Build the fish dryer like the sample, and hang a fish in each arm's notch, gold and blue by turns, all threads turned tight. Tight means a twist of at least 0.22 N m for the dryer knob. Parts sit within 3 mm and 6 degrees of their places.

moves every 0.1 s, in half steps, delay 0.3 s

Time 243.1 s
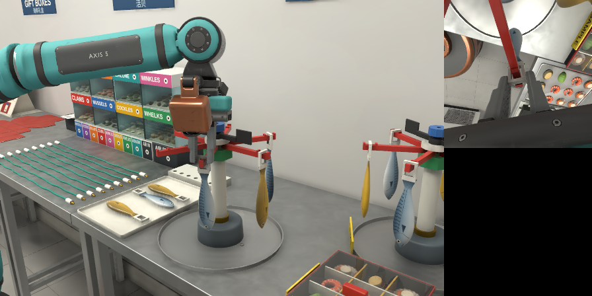C517 R487567444496598483598500478023

R496500501494500501500
hold
hold
hold
hold
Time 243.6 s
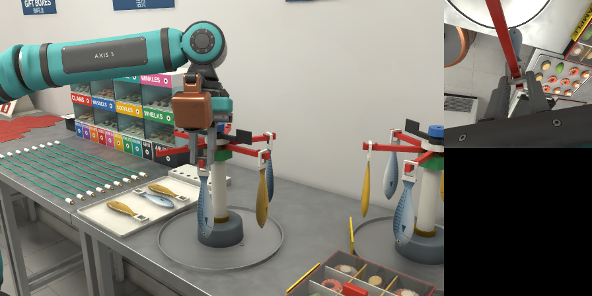C517 R487568444494596472598500478023

R498498500500500500514
hold
hold
hold
R496484501
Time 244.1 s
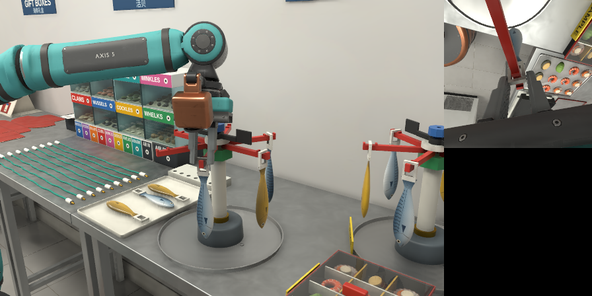C517 R487568444494596471598500478035

R496462501
R488444511504510499500
R475438526507530496500
R458454549515558493500
R442476569520582489500
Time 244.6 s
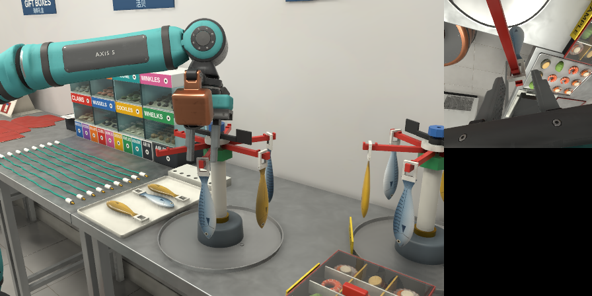C517 R487565444494596471598500478037

R432494583523600486500
R428504591523608482500
R431510592523608480517
R436512587520604477500
R449522572515584479500
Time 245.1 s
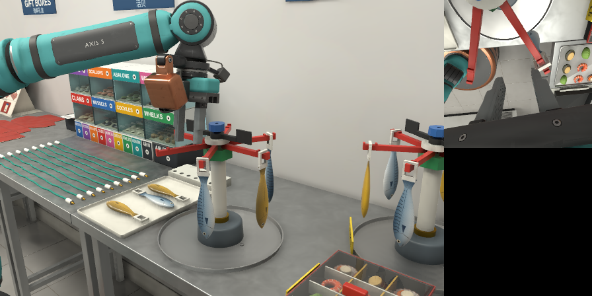C517 R479559454490598485579498439037

R468538548511556486500
R484546526506528492500
R495546509
R497534503
hold
